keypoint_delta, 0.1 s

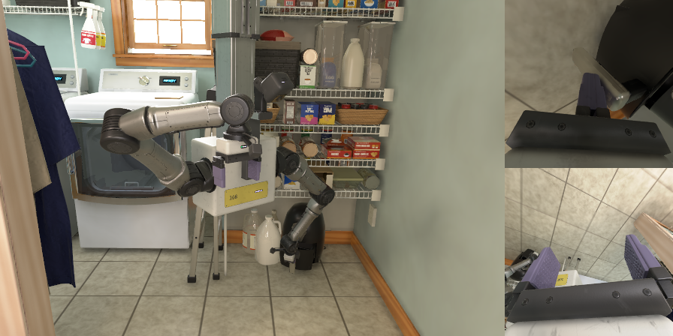R -33 282 877, 0 100 0, -80 0 -60, 94. L 243 1067 1815, 18 87 46, 31 -50 81, 0. Base. Camera 1201, 1 28 96, 100 -2 0

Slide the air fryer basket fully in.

R500500500 L514499537503498505500502498 B500500500
